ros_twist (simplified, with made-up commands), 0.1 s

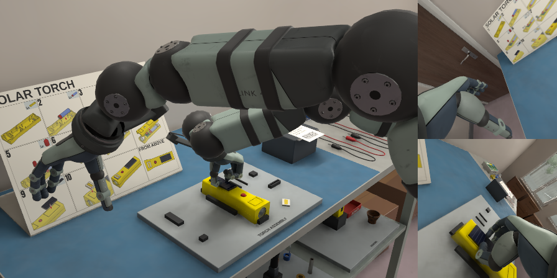R 557 -219 54, 1 -1 -100, -38 -92 1, 6, tips 15 26 90, 15 52 91, 5 36 62, -8 34 55. L 632 204 243, 0 0 -100, -100 0 0, 81, tips 13 10 103, 18 -89 104, 3 -89 105, -11 -90 102. Base. Camera 258 658 602, 33 -84 -43, -93 -38 3

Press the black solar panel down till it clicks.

right_twist: {linear: {x: -0.004, y: 0.003, z: -0.037}, angular: {x: 0.00, y: 0.00, z: 0.00}}
right_gripper: {position: 0.006}
right_thumb: {thumb_x: 0.000, thumb_y: 0.000, thumb_z: 0.000}
right_index: {index_x: 0.000, index_y: 0.000, index_z: 0.000}
right_middle: {middle_x: 0.000, middle_y: 0.000, middle_z: 0.000}
right_ring: {ring_x: 0.000, ring_y: 0.000, ring_z: 0.000}
left_twist: {linear: {x: -0.002, y: 0.004, z: 0.000}, angular: {x: 0.00, y: 0.00, z: 0.00}}
left_gripper: {position: 0.081}
left_thumb: {thumb_x: 0.000, thumb_y: 0.000, thumb_z: 0.000}
left_index: {index_x: 0.000, index_y: 0.000, index_z: 0.000}
left_middle: {middle_x: 0.000, middle_y: 0.000, middle_z: 0.000}
left_ring: {ring_x: 0.000, ring_y: 0.000, ring_z: 0.000}
cmd_vel: {linear: {x: 0.000, y: 0.000}, angular: {z: 0.00}}
